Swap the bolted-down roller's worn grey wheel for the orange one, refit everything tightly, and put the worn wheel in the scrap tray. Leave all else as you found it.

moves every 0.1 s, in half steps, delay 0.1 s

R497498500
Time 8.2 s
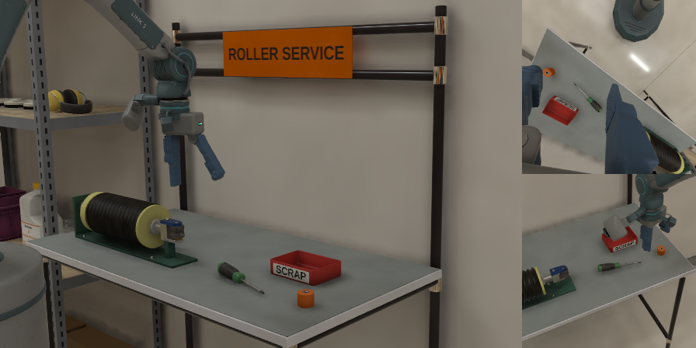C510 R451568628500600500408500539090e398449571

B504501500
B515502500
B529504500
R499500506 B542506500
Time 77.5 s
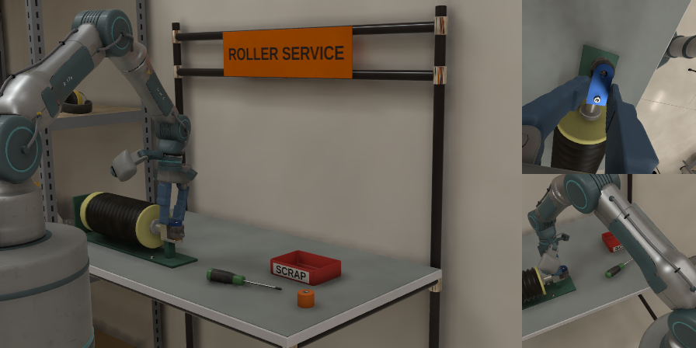C510 R429611713489599488432484429031e409485652

R499496498500500500495
hold
hold
R502498499
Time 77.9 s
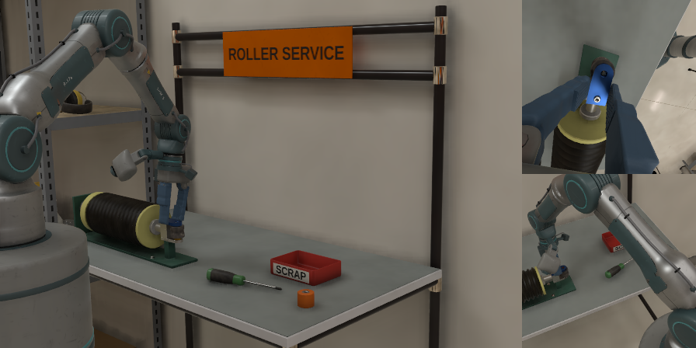C510 R429611713489599488432484429031e409485652

hold
hold
R499494498
R499488498
R499478498
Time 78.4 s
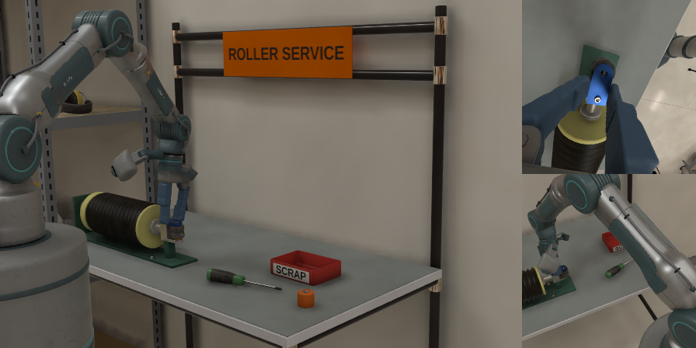C510 R429611713489599488432484429031e409486652

R500472497
R501462494
R504454492
R512456486
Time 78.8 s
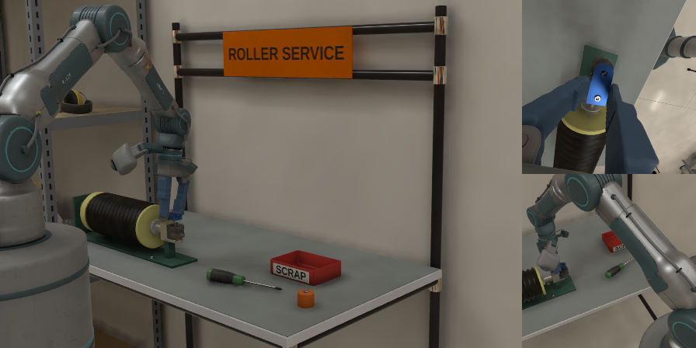C510 R430606713489599488432484429031e408482651

R520466477
R530480467
R537490462
R537506460
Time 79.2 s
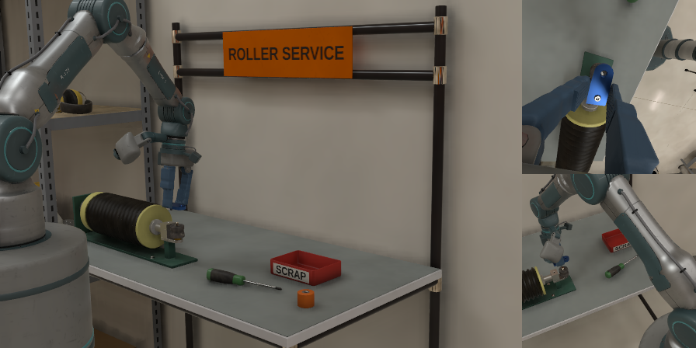C510 R434599709489599489432484428031e409477646

R538522461
R535542464
R534558465
R531572464
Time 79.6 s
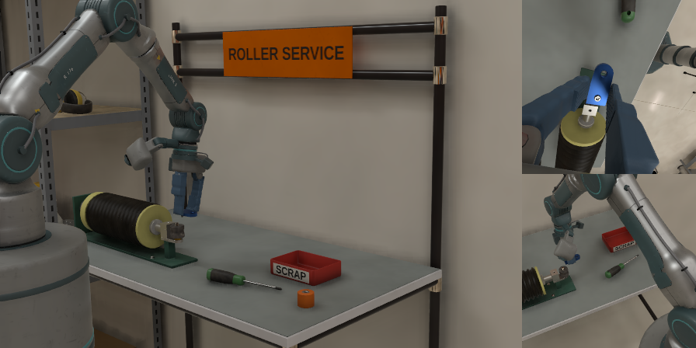C510 R442603701489599488432484429031e415478644

R530578467
R526576471
R520570477
R512560483
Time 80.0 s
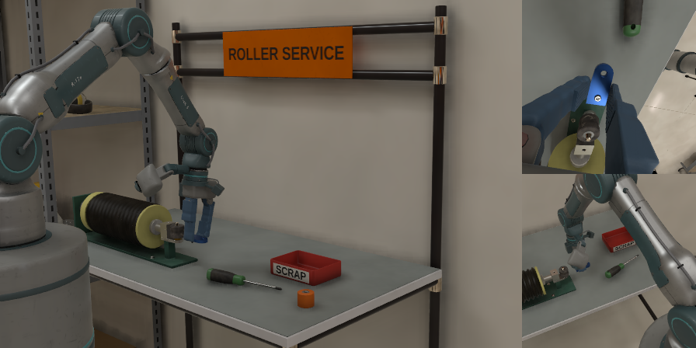C510 R449620695488599488432484429031e422486646

R509550488
R505540494
R499532496
R496524498
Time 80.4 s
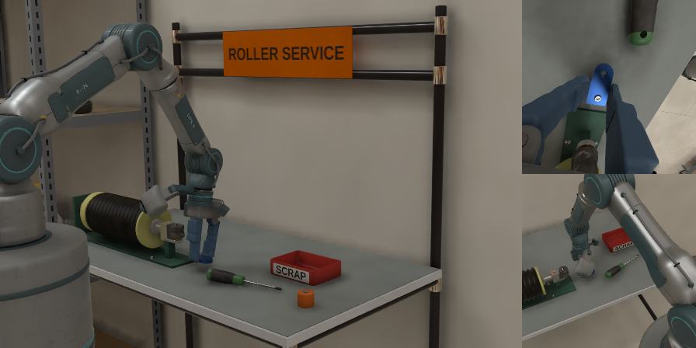C510 R451632693489599488432484429031e425494649

R497518500
R497514500
R499510498
hold
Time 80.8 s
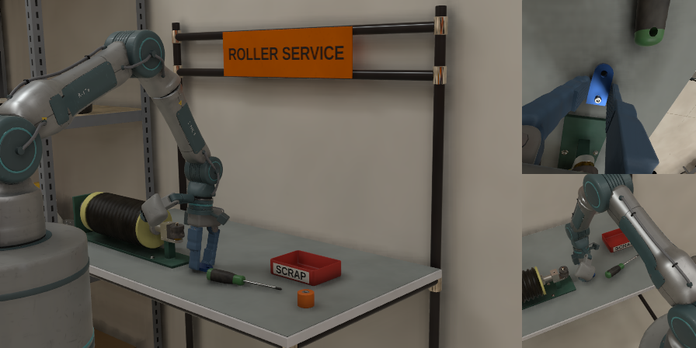C510 R451637693489599488432484429031e426498650

R499498498502502499500
hold
hold
R497498500500498500513
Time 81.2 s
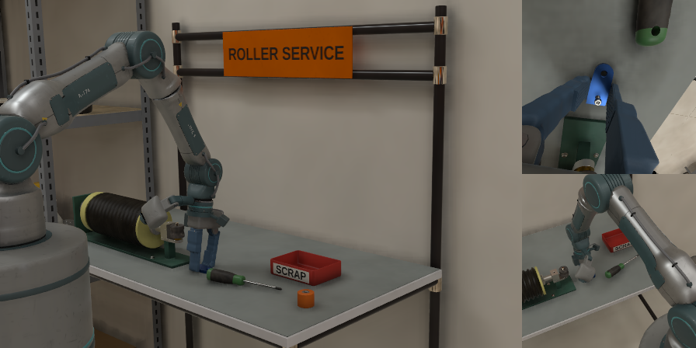C510 R451637693489599489431485429031e426498650

hold
R499496498500500500500
R501498502
hold
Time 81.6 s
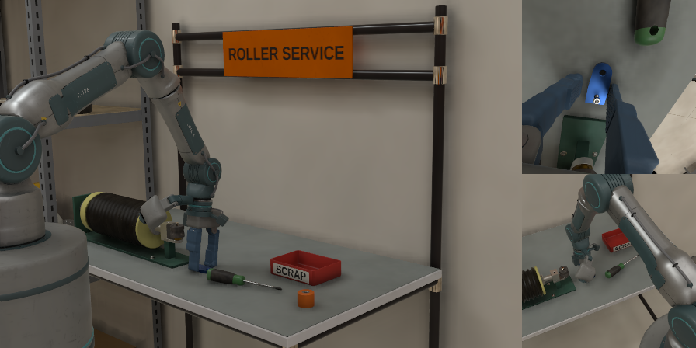C510 R451637693490599489432485429044e426498650

R498500497
R495500496
hold
hold
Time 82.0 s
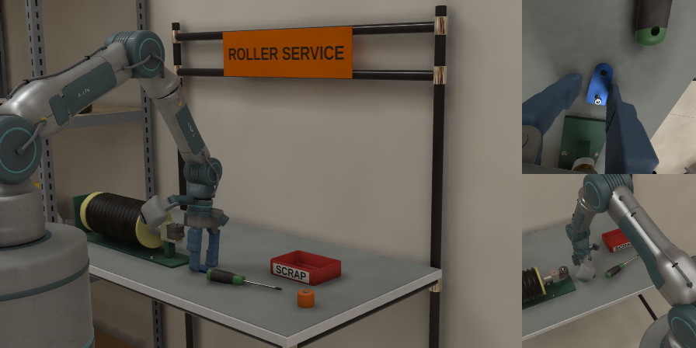C510 R451637693490599489431485429044e426497650

R498494497498500501504
R498486497
R498472497
R496458498
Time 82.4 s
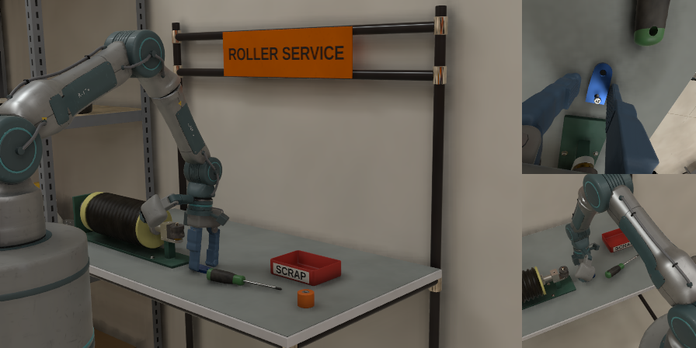C510 R451636693489599489431484429048e426497650

R494446502502500499500
R489440506
R482434513503500498500
R476430518505500496500
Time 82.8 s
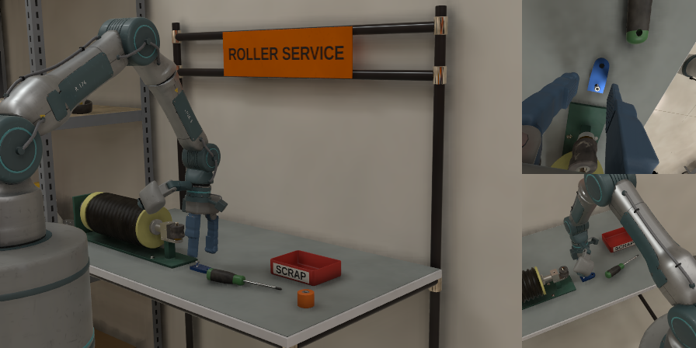C510 R450626693490599490431485429048e423489647

R472430523504500495500
R469436526504500495500
R469448526506500495500
R469458526506500495500
